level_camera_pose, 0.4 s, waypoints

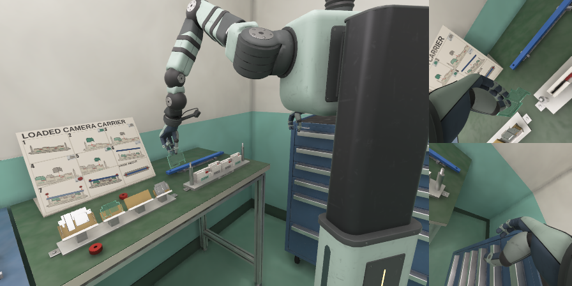R 383 210 1021, 0 100 0, -22 0 98, 46, tips 13 10 105, 20 69 105, 5 68 105, -8 34 56. L -164 234 785, 16 97 -16, 72 -23 -66, 1, tips 13 -32 104, 20 -46 105, 5 -45 105, -8 -35 50. Base. Camera 391, -1 25 97, 100 4 0
R596552505500600500478500598046t500500500i500500500m500500500r500500500 L459559446516597484572477434001t500500500i500500500m500500500r500500500 B500500500

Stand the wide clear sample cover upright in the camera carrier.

R596553505500600500478500598046t500499500 L475561460504600496574494433000t500494498i499502499m500502498r500500501
